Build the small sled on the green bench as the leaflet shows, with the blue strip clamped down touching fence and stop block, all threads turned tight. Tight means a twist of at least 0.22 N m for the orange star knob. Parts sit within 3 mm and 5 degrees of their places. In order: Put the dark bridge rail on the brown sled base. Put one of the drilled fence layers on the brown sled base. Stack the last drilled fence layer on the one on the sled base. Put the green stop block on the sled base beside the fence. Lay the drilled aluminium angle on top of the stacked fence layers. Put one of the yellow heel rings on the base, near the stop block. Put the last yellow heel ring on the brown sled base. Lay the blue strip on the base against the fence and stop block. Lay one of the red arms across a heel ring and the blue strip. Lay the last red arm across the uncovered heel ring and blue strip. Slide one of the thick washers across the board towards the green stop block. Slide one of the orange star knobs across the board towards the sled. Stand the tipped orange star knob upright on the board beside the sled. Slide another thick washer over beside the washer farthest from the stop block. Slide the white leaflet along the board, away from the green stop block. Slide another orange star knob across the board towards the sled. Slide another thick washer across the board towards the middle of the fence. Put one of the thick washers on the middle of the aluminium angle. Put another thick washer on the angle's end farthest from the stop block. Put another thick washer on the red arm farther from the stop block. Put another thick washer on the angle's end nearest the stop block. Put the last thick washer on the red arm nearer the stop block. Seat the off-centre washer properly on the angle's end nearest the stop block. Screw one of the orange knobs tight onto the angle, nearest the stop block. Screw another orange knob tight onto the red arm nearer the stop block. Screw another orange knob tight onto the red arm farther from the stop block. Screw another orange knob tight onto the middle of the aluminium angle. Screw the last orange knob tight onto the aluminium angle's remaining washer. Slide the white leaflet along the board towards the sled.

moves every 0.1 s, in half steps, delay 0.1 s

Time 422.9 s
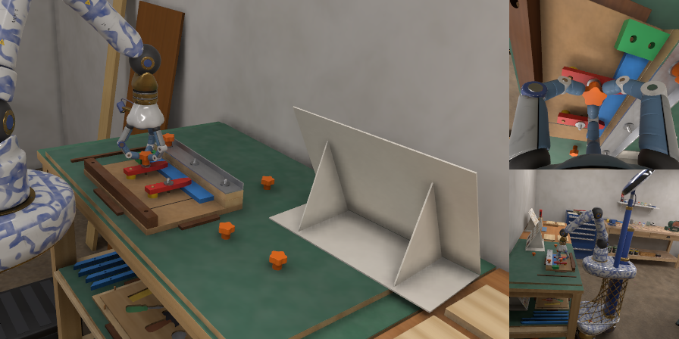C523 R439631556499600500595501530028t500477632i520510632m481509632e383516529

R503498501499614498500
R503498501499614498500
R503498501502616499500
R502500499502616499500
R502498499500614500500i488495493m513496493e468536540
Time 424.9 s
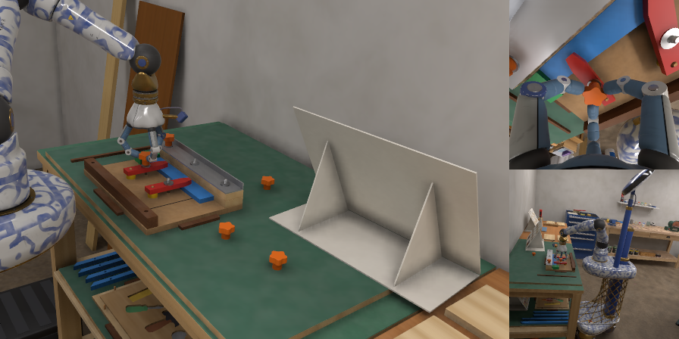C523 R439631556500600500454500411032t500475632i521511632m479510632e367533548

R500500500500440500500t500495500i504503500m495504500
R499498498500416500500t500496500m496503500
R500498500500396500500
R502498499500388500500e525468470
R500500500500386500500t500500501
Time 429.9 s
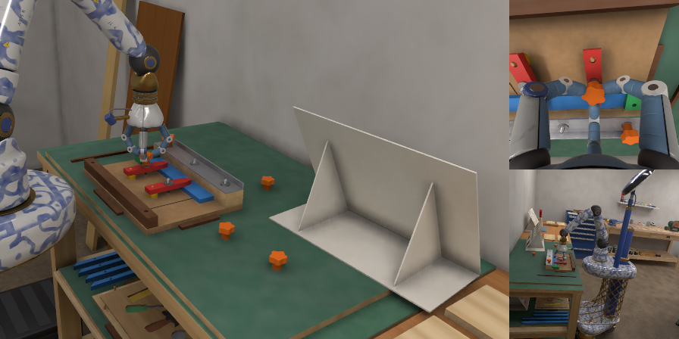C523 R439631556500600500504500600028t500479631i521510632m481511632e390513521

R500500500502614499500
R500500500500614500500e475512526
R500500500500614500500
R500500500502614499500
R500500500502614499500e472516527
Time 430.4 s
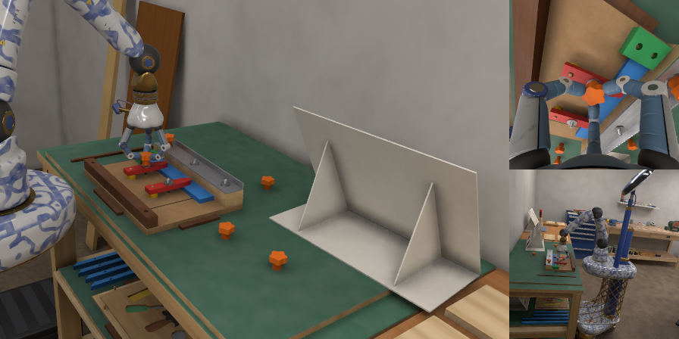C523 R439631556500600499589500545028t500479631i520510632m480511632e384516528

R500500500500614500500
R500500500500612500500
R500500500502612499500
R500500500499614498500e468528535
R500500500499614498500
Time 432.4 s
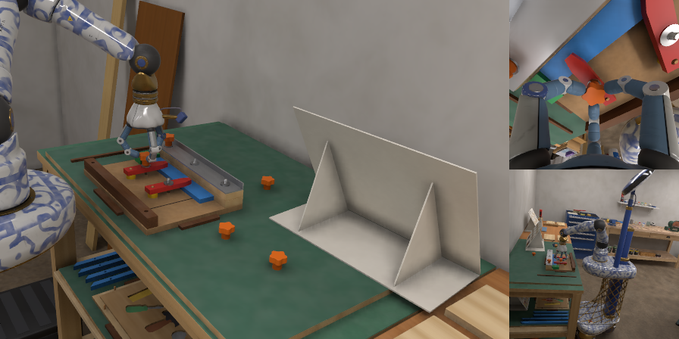C523 R439631556500600500451500413032t500478631i522512633m479512632e366534549

R502500499500480500500t500494500i504502499m496502500
R499500498498460501500m496502500
R499500498498440501500t500496501i502502500
R500498500500416500500
R500498500500396500500e521466471
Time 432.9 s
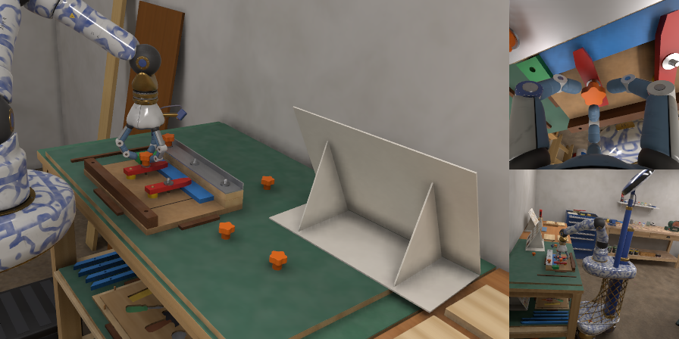C523 R439631556500600499486499401042t500471632i525514632m475514632e368531546

R500500500500388500500
R500500500500388500500
R500498500500388500500
R500498500500386500500e528476466
R500500500498388501500
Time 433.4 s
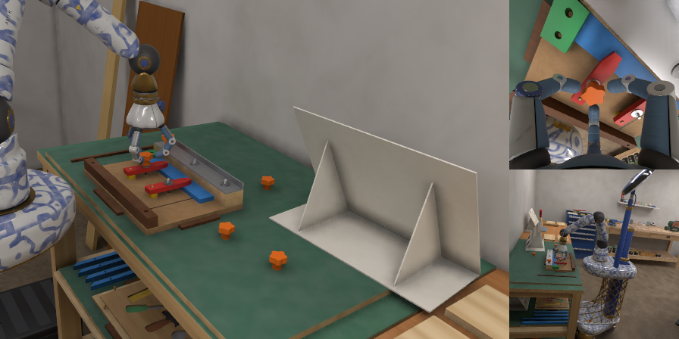C523 R439631556500600500578500438043t500471632i525514632m475514632e375522537

R500500500498388501500
R500498500500386500500
R500498500501388502500
R500500500498388501500e524488478
R501500502498388501500
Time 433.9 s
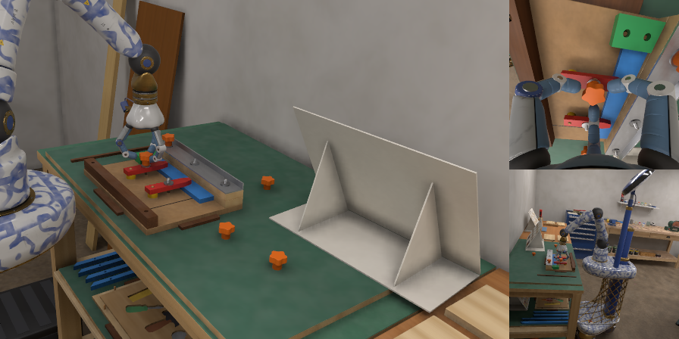C523 R439631556500600500593500537043t500471632i525514632m475514632e383516528

R500500500500388500500
R502498499500388500500
R500498500498388501500e519494482
R498500501498386501500
R500500500500386500500
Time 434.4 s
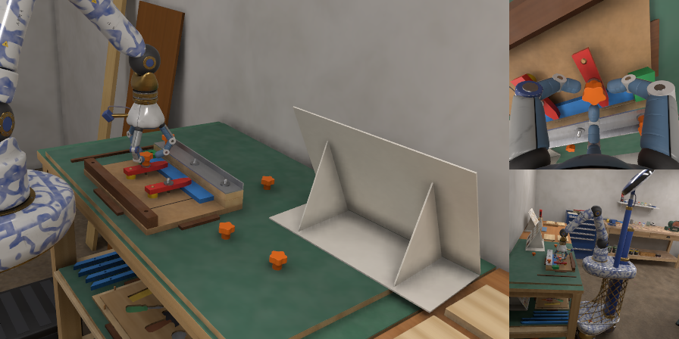C523 R439631556500600499514501599043t500471632i525515632m475514632e389514523

R502500499500386500500
R500500500498388501500
R498498501498388501500e513498489
R500498500500388500500
R500500500500388500500
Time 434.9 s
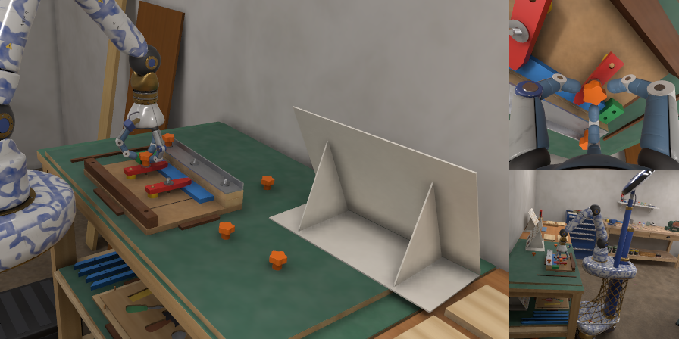C523 R439631556500600499421500561043t500471632i525515632m475514632e394512518

R500500500500388500500
R500500500500386500500
R499500498498386501500
R500500500498394501500e510500492
R500498500500434500500
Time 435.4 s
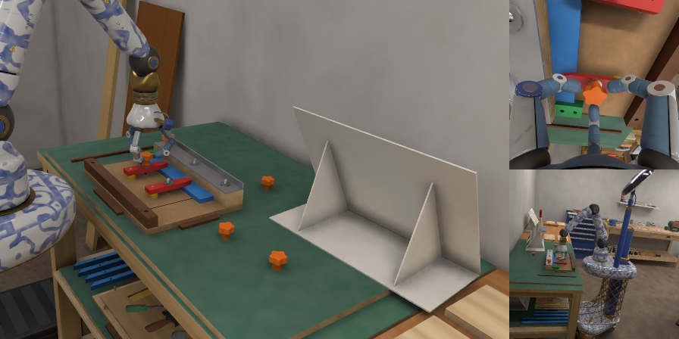C523 R439631556500600499404500471043t500471632i525515632m475514632e399512514

hold
hold
hold
R500500500500504500500t500499500i498499500m502499500
R500500500500508500500t500505500i493496500m507496500
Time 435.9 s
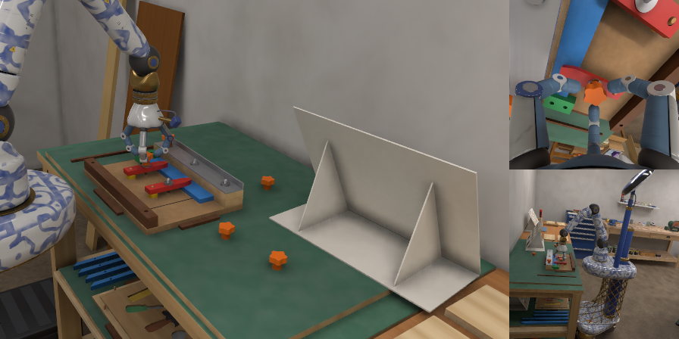C523 R439631556500600500417500445043t500471632i525514632m475514632e399512513

R500500500500510500500t500509500i491495500m509495500
R500500500500510500500t500506500i496498500m504498500
R500500500500512500500t500503500i499500500m500501500
R500500500500516500500t500499499i497498498m503498498
R500500500500536500500t500502497i491495495m509495495
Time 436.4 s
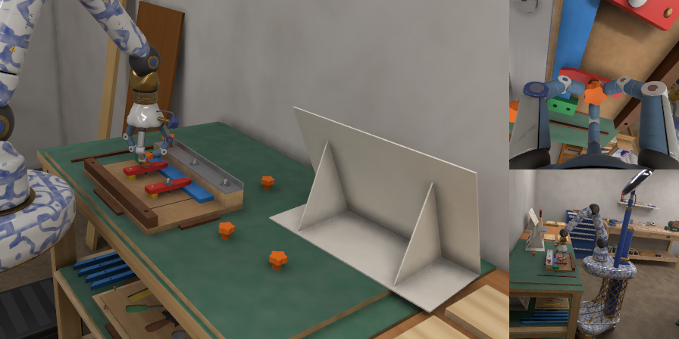C523 R439631556500600500411500453031t500477633i520511633m479512633e399512513

R500500500500560500500t500504497i489495494m511493494
R500500500502586499500m509494495
R500500500502604499500t500505498i489496494m509494495
R500500500500612500500t500506497i487496493m511494493e483502517
R500500500500614500500t500507496i486495492m512493492
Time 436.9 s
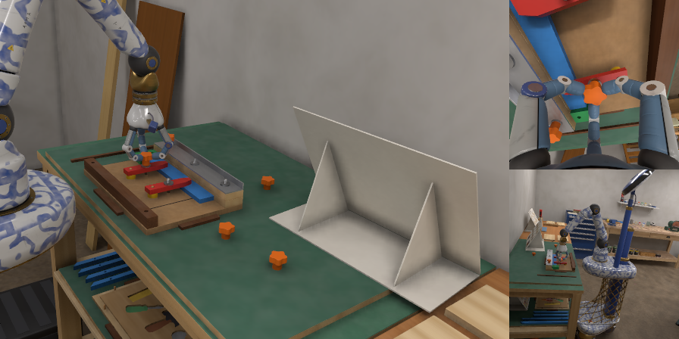C523 R439631556500600500403500523028t500477631i519509632m481510632e397512515

R500500500500614500500
R500500500501612502500
R500500500500612500500e480504520
R500498500500614500500
R500500500502614499500
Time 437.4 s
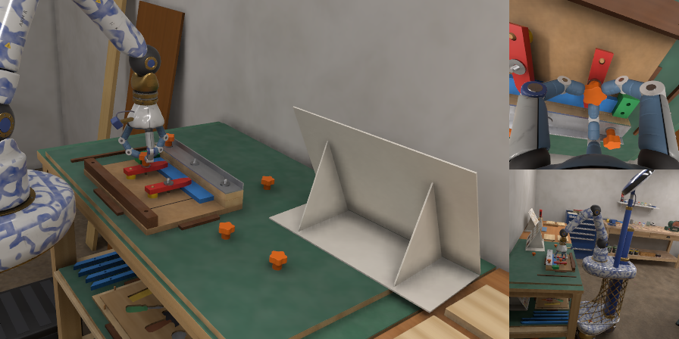C523 R439632556500600500472500596028t500477631i519509632m481510632e392513520

R500500500502614499500
R500500500500614500500e477508523
R500500500500614500500
R500500500500614500500
R500500500500614500500e475512526
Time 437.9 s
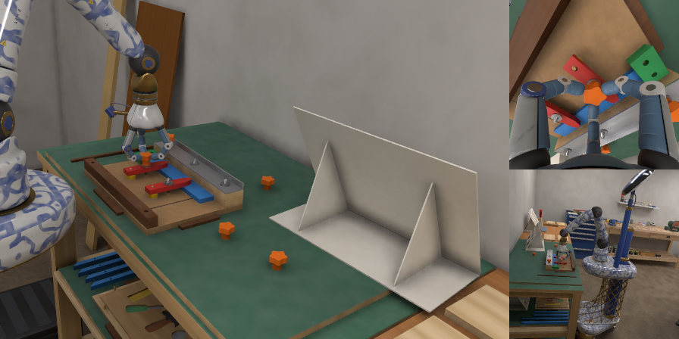C523 R439632556500600500562500578028t500477631i519509632m481510632e387514525

R500500500500614500500
R500500500502614499500
R500500500502612499500e470518530
R500500500500612500500
R500500500500614500500
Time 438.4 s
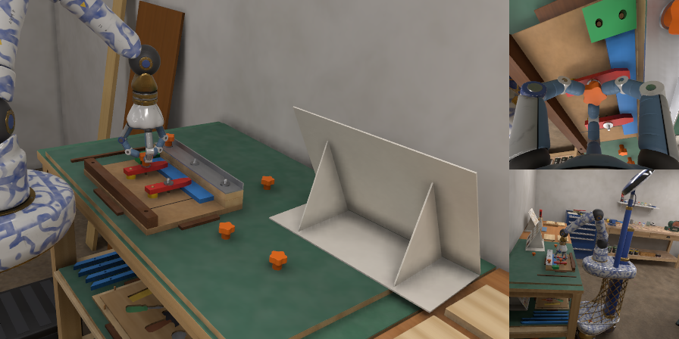C523 R439632556500600500596500474028t500477631i519509632m481510632e380518532

R502500499500614500500
R502500499500614500500e469532537
R502500499499614498500t500507497i486496492
R500500500499614498500
R502500499502614499500
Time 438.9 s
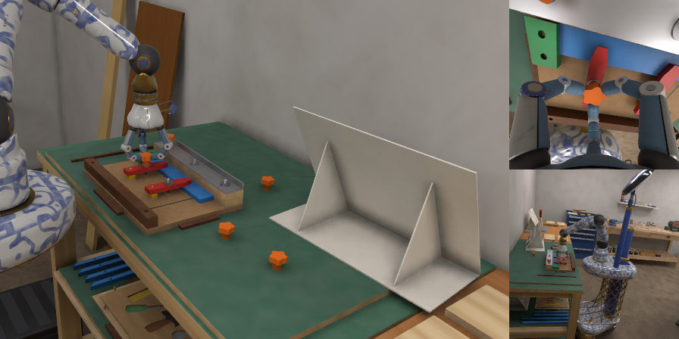C523 R439632556500600499524500403028t500477631i519509632m480510632e372526541

R502500499502614499500e474540535
R502500499499606498500
R500500500499566498500
R501500497500524500500
hold
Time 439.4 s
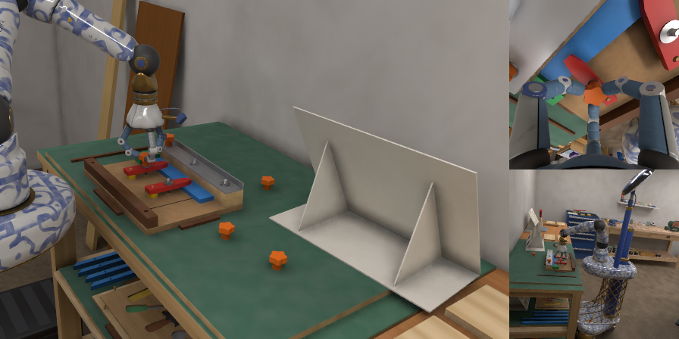C523 R439632556500600500445500416028t500477632i518510632m480510632e366535549

hold
R499500498500494500500t500505497i490497494m510495494
R500500500500490500500t500502499i496499498m504498498
R500500500500488500500t500499500i501500500m500501500
R500500500499486498500i501500500m499501500
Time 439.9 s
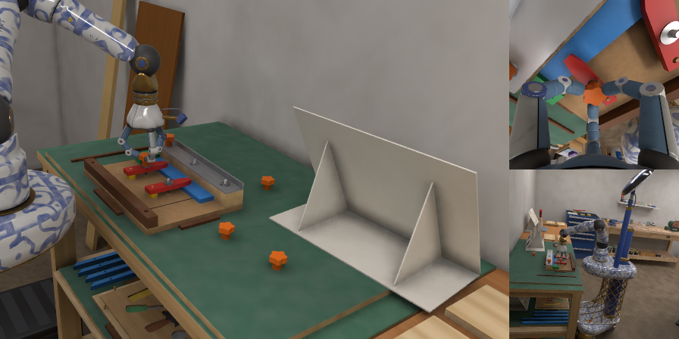C523 R439632556500600500448500414029t500477632i518511632m479510632e366535549

R499500498500484500500t500498500i502500500m499501500
R499500498500480500500t500497500i502501500m498502500
R500500500500462500500t500494500i506503500m496504500
R500498500500438500500m496505500
R500498500498414501500t500497501i504503500m497503500e516474479
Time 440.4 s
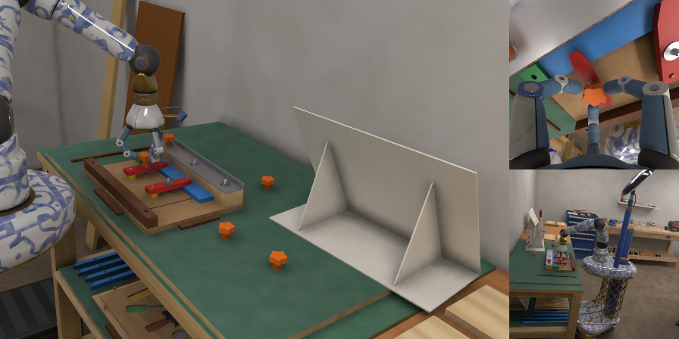C523 R439632556500600500472500404038t500472632i523512633m476513633e367532547

R502500499498398501500m499501500
R500500500500390500500
R500498500500388500500e526468465
R500498500500386500500
R500500500500386500500
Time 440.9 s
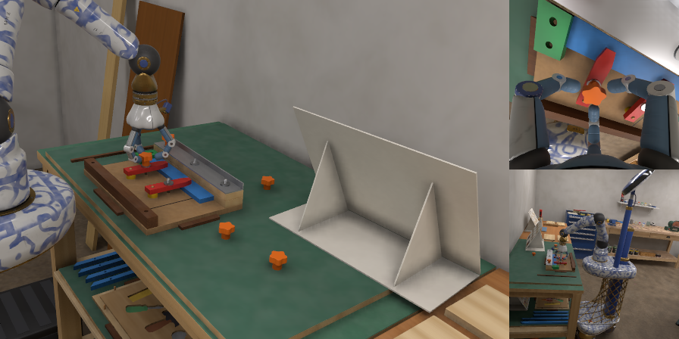C523 R439632556500600499563499423044t500470633i525515633m474515633e373524539

R500500500500388500500
R500498500498386501500e526480471
R501498502498386501500
R501500502500388500500
R500500500500388500500
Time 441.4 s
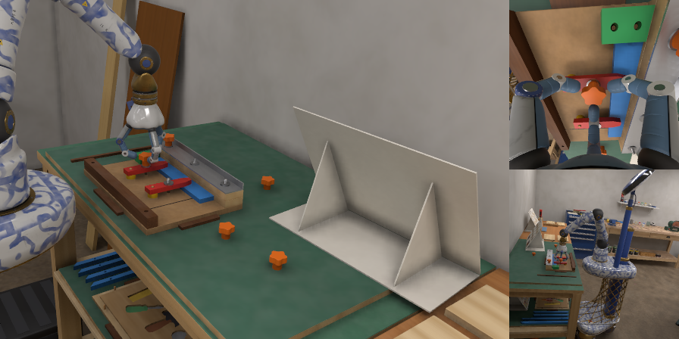C523 R439632556500600500598500518043t500470633i525515633m474515633e381517531

R499498498498388501500e522488479
R500498500498388501500
R500500500498388501500
R500500500500388500500
R500500500500386500500
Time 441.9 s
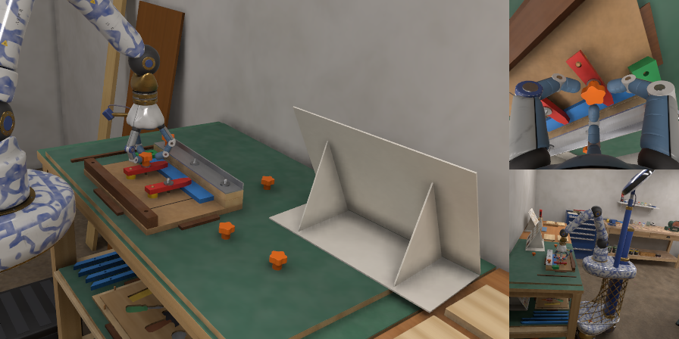C523 R439632556500600500534500594043t500470633i525515633m474515633e388514524

R500500500498386501500e516498486
R500498500498388501500
R500498500498388501500
R500500500500386500500
R500500500500386500500
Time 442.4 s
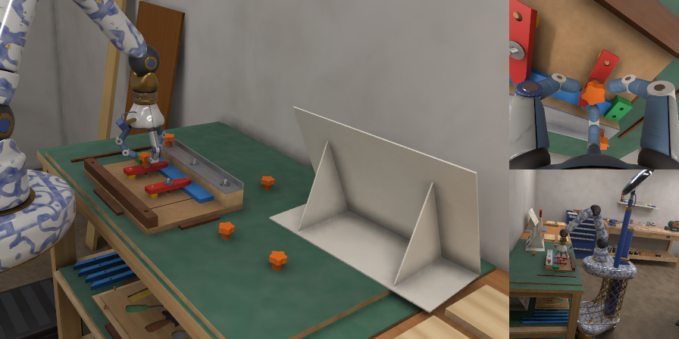C523 R439632556500600500435500576043t500470633i525515633m474515633e393513519

R500500500498388501500
R500500500498388501500e511498490
R500500500500388500500
R500500500500388500500
R500498500500394500500
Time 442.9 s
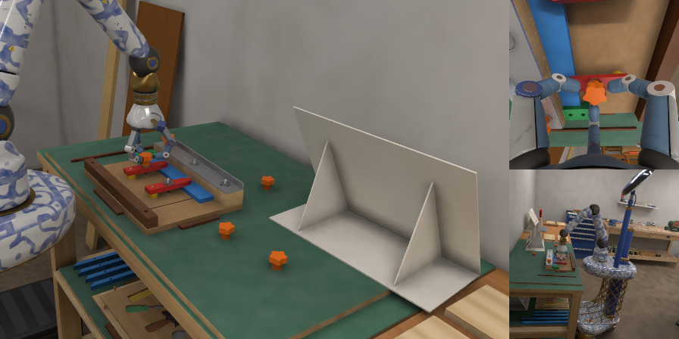C523 R439632556500600500402500481043t500470633i525515633m474515633e397512515

R500498500500434500500
R499500498500476500500
hold
R500500500
Rt500504500i498498500m503499500
R500500500500504500500t500510500i493496500m507496500
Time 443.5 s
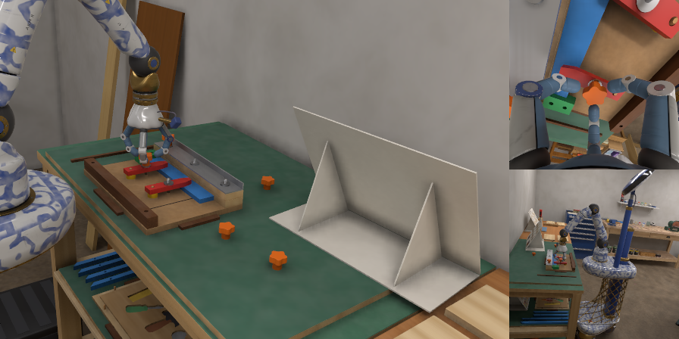C523 R439632556500600500417500444043t500470633i525515633m474515633e400512513

R500500500500508500500t500502500i499499500m501500500
R500498500500510500500t500504498i495497497m505497497
R500498500500510500500t500502500i500500499m503498500
R500500500500512500500
R500500500500516500500t500503501i500501501m503498502
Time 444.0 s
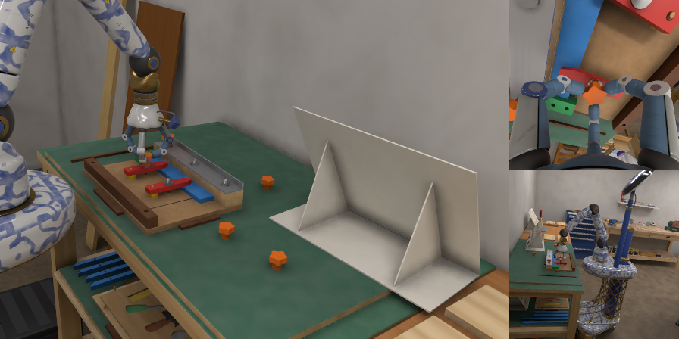C523 R439632556500600500414500450032t500477632i522512632m480512631e399512513

R500500500500536500500t500500499i496498498m502499498
R500500500500560500500t500503497i490495495m507496495
R500500500500586500500t500504496i489495494m507495494e485502516
R500500500500604500500t500505497m508495495
R500500500500612500500t500506497i489495494m509494494
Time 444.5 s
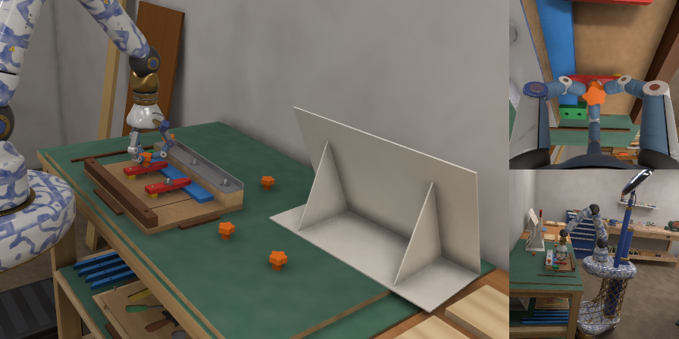C523 R439632556500600500400500492029t500478631i521511632m481511632e397512515

R500498500502614499500i488495493m510494493
R501498502502616499500
R501500502500614500500t500507496e482504520
R501500502501614502500i488495494
R501498502501614502500
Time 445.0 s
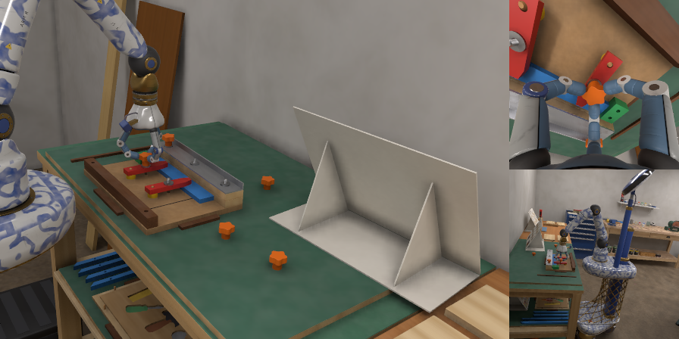C523 R439632556500600500444500583029t500478631i521511631m481511631e393513519

R500498500502612499500e478506521
R500500500502614499500
R501500502500614500500
R501500502500614500500
R501500502502614499500
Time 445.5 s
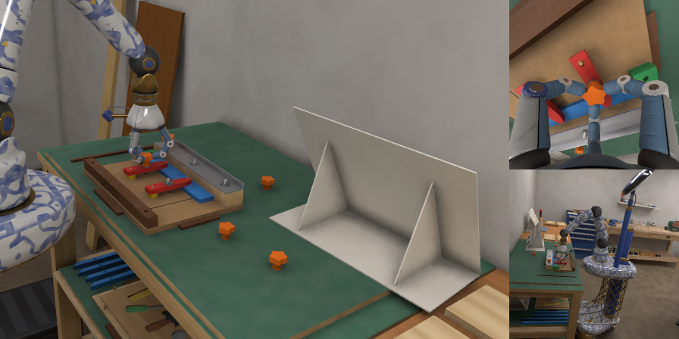C523 R439632556500600500544500590029t500478631i521510632m482511631e388514524

R500500500502614499500e473512525
R500500500500616500500i487498494m510492493
R498498501500616500500t500504498i490501496m505493496
R500498500502614499500t500504498i489501496m506491495
R500500500502610499500t500506497i489500495m507488493e471520532
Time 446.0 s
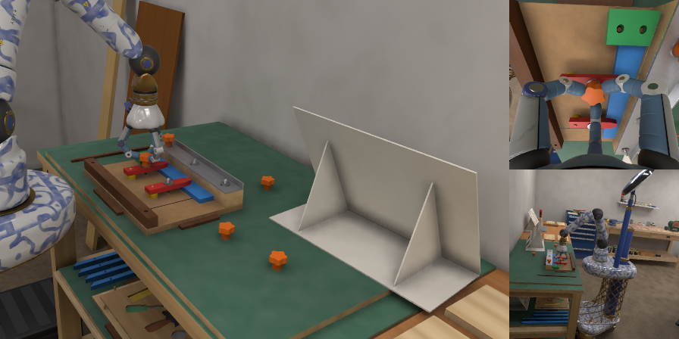C523 R439632556500600500600500505029t500478631i521509631m483514632e381518531

R499500503500584500500t500508495i491497495m507487492
R499500503500556500500t500509495
R500500500500490500500i491498496m506485492
hold
hold
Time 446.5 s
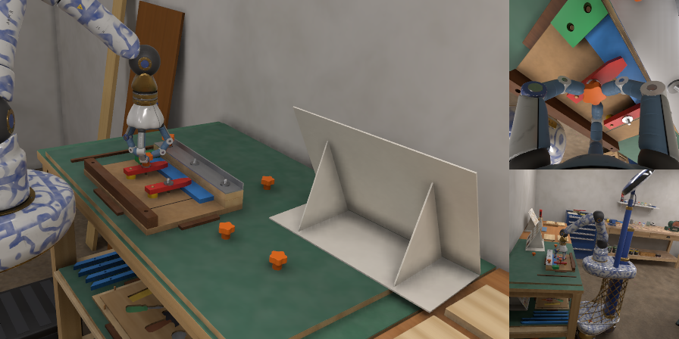C523 R439632556500600500588500452029t500477632i518510631m483514631e377520535

hold
Ri493498496m507486492
R500500500500502500500t500511494i491496495m509484490
R500500500500508500500t500514491i487494491m513482486
R498500501500514500500t500515491i486493491m514481486
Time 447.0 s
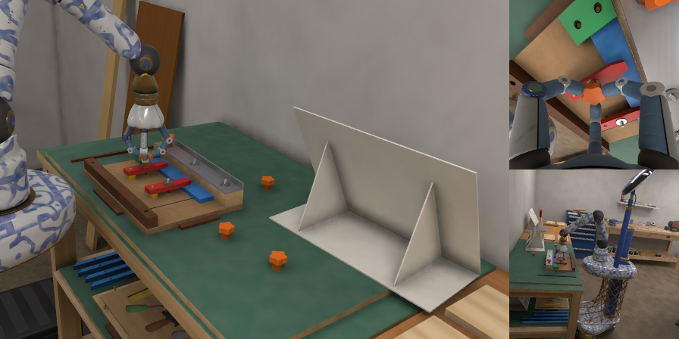C523 R439632556500600500590500457029t500476632i518510631m482513631e378520535

R498500501500526500500i486494491
R500500500499538498500
R500500500499546498500
R501500502500546500500t500515490e483514519
R503500501500538500500i481495490m514489488
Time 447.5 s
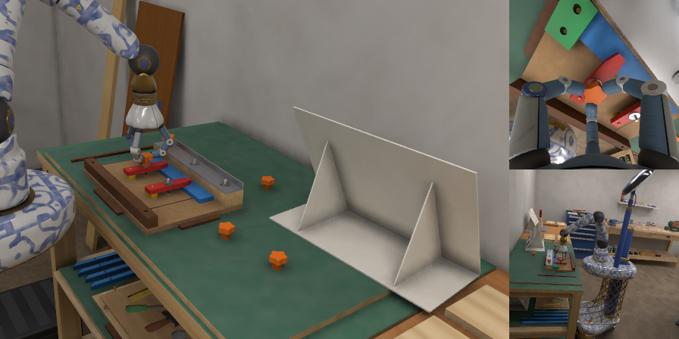C523 R439632555500600500574500433028t500477632i521509631m481505630e376521536

R504500501500530500500
R504500501500520500500
hold
hold
R502500499500500500500
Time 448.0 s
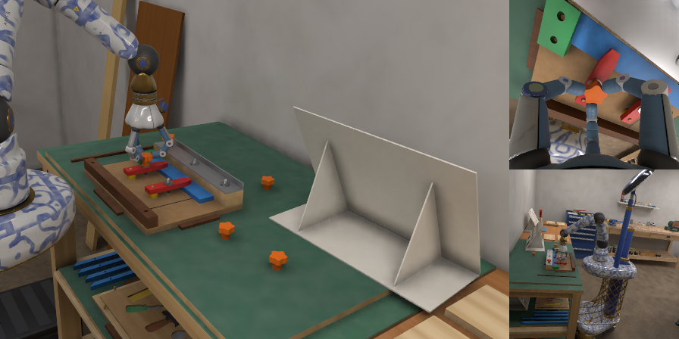C523 R438632556500600500562500421028t500478632i522508631m481506630e374523539

Ri479496489m514490489
hold
R502500499
R500500500500500500500
hold
Rm515491489
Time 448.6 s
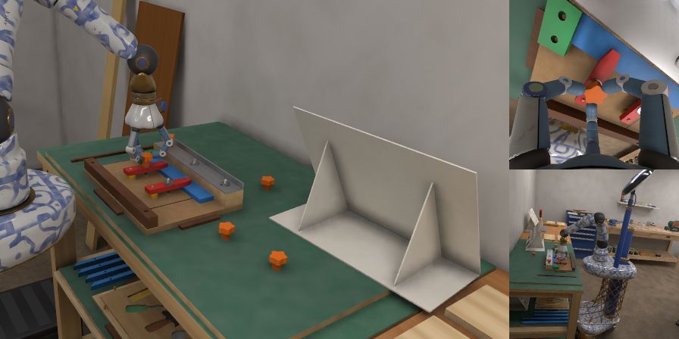C523 R438632556501600500563499423028t500478632i522509632m481506631e373523538

hold
Rt500513491i481494489m515492489
Rt500507496i490497496m508496496
Rt500499500i499500500m500499500
Ri501500500m499500500
Rt500498500i501501500m498501500
Rt500498500i501502500m498501500
Rt500497500i502503500m497502500
Rt500494500i504505500m495505501
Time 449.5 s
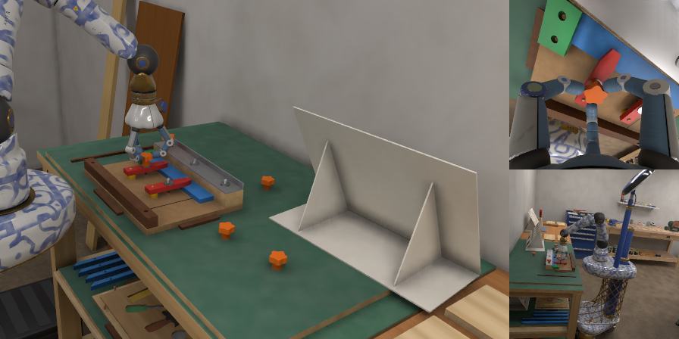C523 R438632556501600500563499422032t500476632i524509632m480507631e374523538

Rt500495500i503504500m495505501
Rt500497500i501503500m497505501
Ri499502501
hold
hold
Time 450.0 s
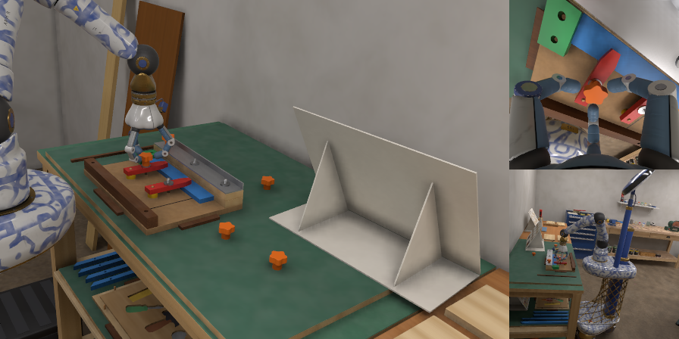C523 R438632556500600500563500422043t500470632i526514632m475514632e374523538

R504474499500504500500m500501501
R510450492
R530452466501500502500
R550470439501496502500
R563488422498494501500
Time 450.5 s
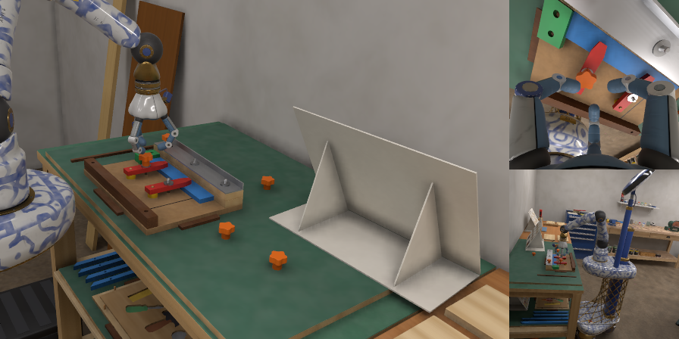C523 R443623551500600500562500421043t500470632i525515633m475515633e374520534

R567498416498494501500e555498493
R568502413500494500500e562502494
R569504415499494498500
R568504413499494498500
R568504413498494501500
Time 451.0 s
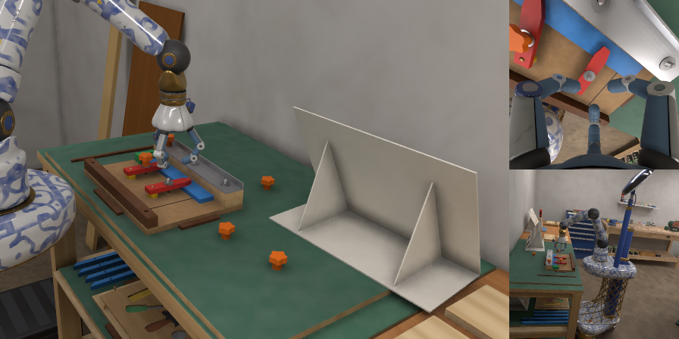C523 R461623529500600501566501425043t500470632i525515633m475515633e390519531

R568504413498494501500
R569504415499492498500
R566504414499492498500e570522481
R568504413499494498500e572526480
R568504418499494498500e571526474
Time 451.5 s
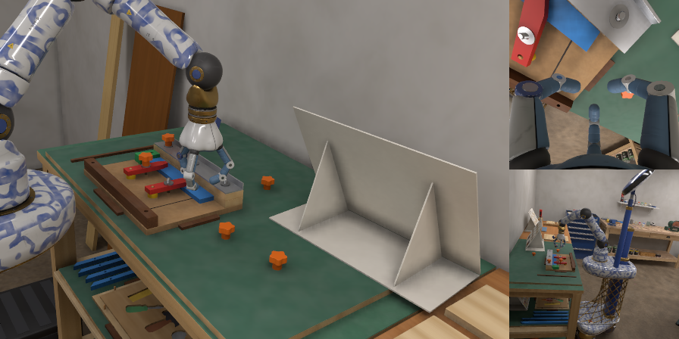C523 R480625506499600500571501430043t500470632i525515633m475515633e410523526

R563502422499494498500e566524470
R548502438e550522473
R534502458499498498500e534516481
R518500479
hold
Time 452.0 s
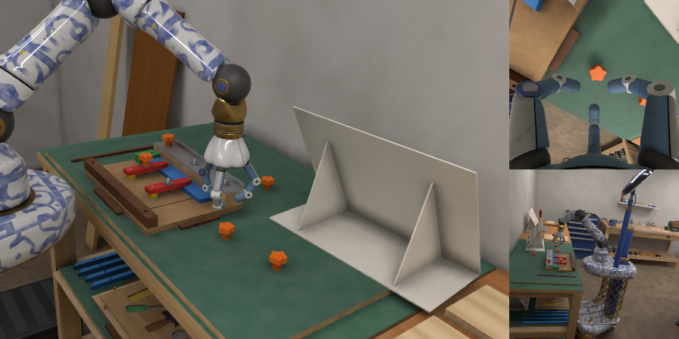C523 R493625490499600500574501432043t500470632i525515633m475515633e426529520

hold
hold
hold
R501522504t500499501i501501500m498501500
R503546508
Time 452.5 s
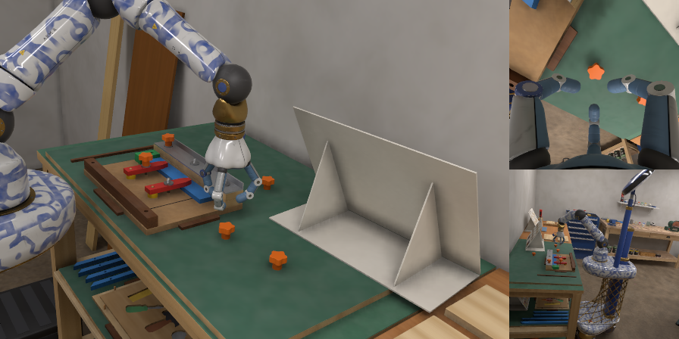C523 R494626489500600500574500432043t500470632i525515633m475515633e426529519

R505558507
R503556503i501500500
R501552502
R500546500
R500528500
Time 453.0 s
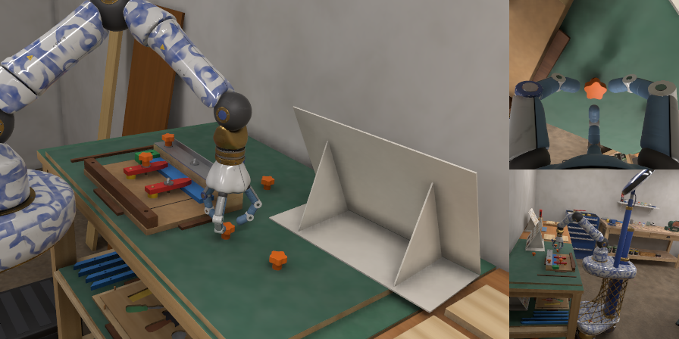C523 R494640491499600500574501432046t500469633i527515633m473516633e431535520

hold
hold
Rt500501500i497498500m503498500
Rt500507500i492496500m508496500
Rt500510500i489494500m511494500
Rt500513500i489494500m511494500
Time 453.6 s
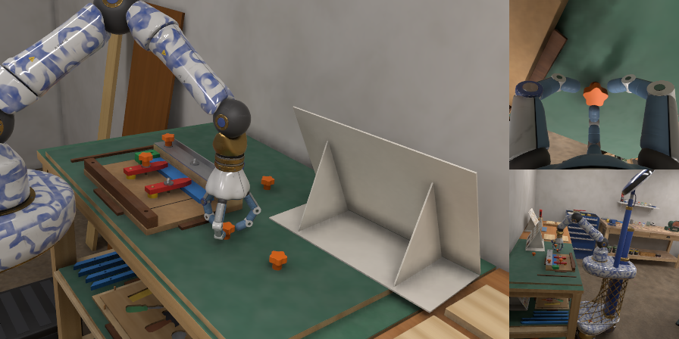C523 R494643491500600500574500432041t500471633i524514633m475514633e433537520

Rt500500499i499499499m501499499
Rt500500498i497498497m503498497
Rt500502496i494497494m506496494
Rt500504497m507496495
hold
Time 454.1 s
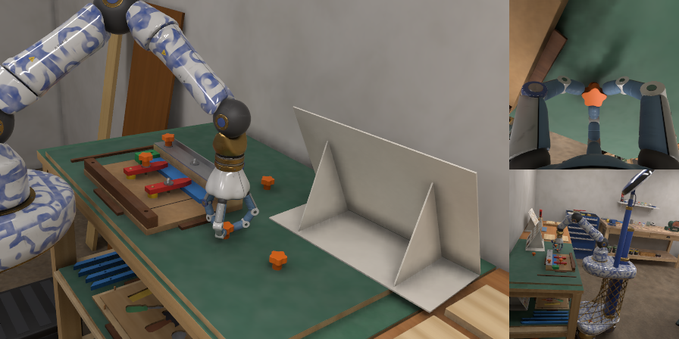C523 R494643491500600500574500432029t500476632i519511632m480511632e433537520

Rm506497497
hold
hold
R498472501
R496444501500498500500e475476503
R489422510500496500500
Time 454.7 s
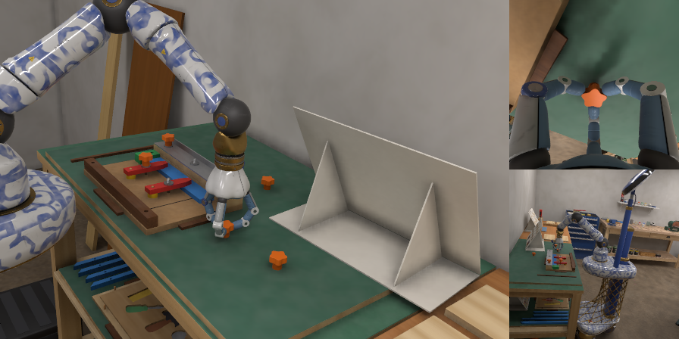C523 R494642491500600500574500432029t500477632i519510632m481511632e432535520

R483418519500488500500
R482442521500464500500
R483472519500440500500
R484490521499428503500
R482494521499426503500e481480488
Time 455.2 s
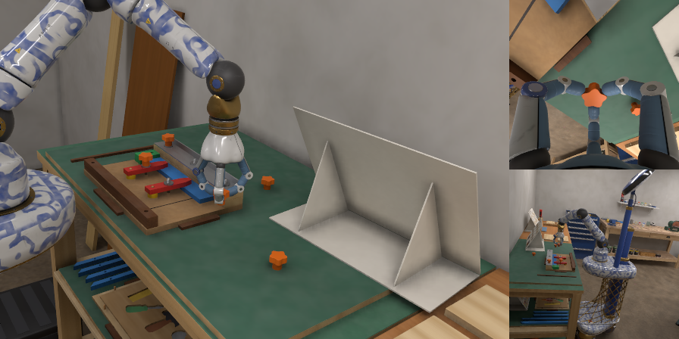C523 R490625495501600500589499453029t500477632i519510631m481511632e422525519

R479496525500426500500e479480489
R478498527500426500500
R474500529499426503500
R474500529499426503500
R474502529500426500500
